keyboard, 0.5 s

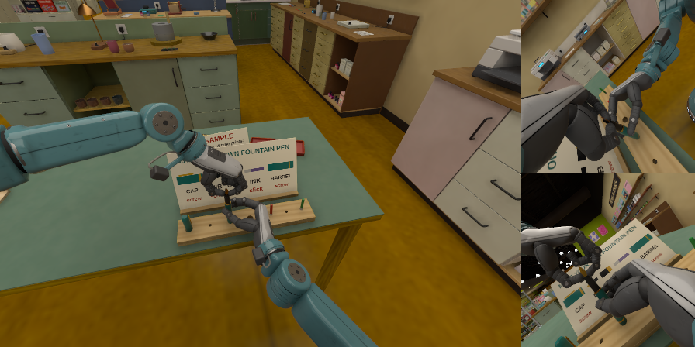R -79 439 339, -90 10 43, 42 -10 90, 10, tips 17 36 125, 22 62 127, 5 60 129. L -81 395 346, -3 100 -1, -99 -3 -15, 1, tips 18 -35 106, 19 -56 108, 6 -44 63. Base. Head -6 43. Camera 520, 0 68 73, 100 0 0

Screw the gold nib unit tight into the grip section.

R> x10 L> d2 s3 k1 e53 l1 x1
